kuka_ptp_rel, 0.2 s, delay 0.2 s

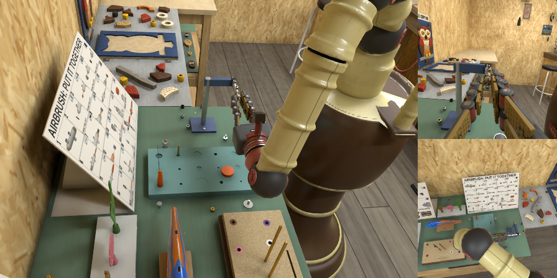R joints -47 39 31 89 -49 103 -21, 431 129 169, 7 -100 0, -99 -7 11, 12. Torso joints 255. Base. Camera 634 854 713, -13 -72 -68, -99 9 10

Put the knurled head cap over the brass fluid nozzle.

PTP_REL {A1 -0.02, A2 0.13, A3 -0.02, A4 -0.12, A5 0.02, A6 0.01, A7 -0.01}
GRIP(9.1)
